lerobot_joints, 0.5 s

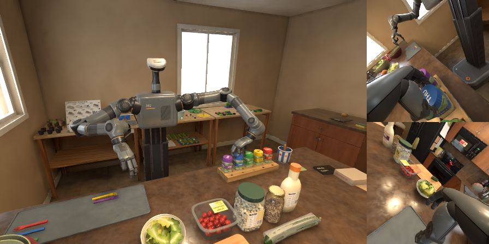R joints 16 68 -20 133 53 -69 34, 520 -217 203, 1 1 -100, 94 35 1, 70, tips 17 3 124, 27 90 125, 6 90 125, -13 40 67. L joints 52 100 -73 90 143 -73 -103, 432 465 129, 0 -1 -100, 0 100 -1, 49, tips 17 -12 123, 26 -78 125, 6 -78 125, -13 -42 56. Torso joints 787. Base. Camera 1308 -195 701, -90 29 -32, 30 95 1
{"right_j1.pos": 16.4, "right_j2.pos": 68.4, "right_j3.pos": -20.3, "right_j4.pos": 132.8, "right_j5.pos": 52.7, "right_j6.pos": -68.9, "right_j7.pos": 34.0, "right_grip.pos": 73, "right_thumb_x.pos": 17.2, "right_thumb_y.pos": 3.4, "right_thumb_z.pos": 123.7, "right_index_x.pos": 27.5, "right_index_y.pos": 89.5, "right_index_z.pos": 124.6, "right_middle_x.pos": 5.6, "right_middle_y.pos": 90.3, "right_middle_z.pos": 124.6, "right_ring_x.pos": -13.1, "right_ring_y.pos": 40.3, "right_ring_z.pos": 66.5, "left_j1.pos": 52.2, "left_j2.pos": 99.8, "left_j3.pos": -73.0, "left_j4.pos": 90.2, "left_j5.pos": 143.3, "left_j6.pos": -72.6, "left_j7.pos": -103.0, "left_grip.pos": 51, "left_thumb_x.pos": 16.8, "left_thumb_y.pos": -12.4, "left_thumb_z.pos": 123.4, "left_index_x.pos": 26.3, "left_index_y.pos": -77.6, "left_index_z.pos": 124.6, "left_middle_x.pos": 5.6, "left_middle_y.pos": -78.5, "left_middle_z.pos": 124.6, "left_ring_x.pos": -13.5, "left_ring_y.pos": -42.0, "left_ring_z.pos": 56.4, "t1.pos": 786.6, "forward.pos": 0.0, "left.pos": 0.0, "turn_left.pos": 0.0}

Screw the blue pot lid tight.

{"right_j1.pos": 16.6, "right_j2.pos": 68.3, "right_j3.pos": -20.4, "right_j4.pos": 132.8, "right_j5.pos": 52.5, "right_j6.pos": -69.1, "right_j7.pos": 34.1, "right_grip.pos": 73, "right_thumb_x.pos": 17.3, "right_thumb_y.pos": 3.5, "right_thumb_z.pos": 123.7, "right_index_x.pos": 27.6, "right_index_y.pos": 89.4, "right_index_z.pos": 124.6, "right_middle_x.pos": 5.6, "right_middle_y.pos": 90.5, "right_middle_z.pos": 124.6, "right_ring_x.pos": -13.2, "right_ring_y.pos": 40.3, "right_ring_z.pos": 66.6, "left_j1.pos": 52.3, "left_j2.pos": 100.4, "left_j3.pos": -72.8, "left_j4.pos": 90.6, "left_j5.pos": 143.4, "left_j6.pos": -72.8, "left_j7.pos": -102.7, "left_grip.pos": 51, "left_thumb_x.pos": 16.7, "left_thumb_y.pos": -11.4, "left_thumb_z.pos": 123.4, "left_index_x.pos": 26.3, "left_index_y.pos": -78.6, "left_index_z.pos": 124.6, "left_middle_x.pos": 5.6, "left_middle_y.pos": -79.1, "left_middle_z.pos": 125.1, "left_ring_x.pos": -13.5, "left_ring_y.pos": -42.1, "left_ring_z.pos": 56.4, "t1.pos": 786.6, "forward.pos": 0.0, "left.pos": 0.0, "turn_left.pos": 0.0}
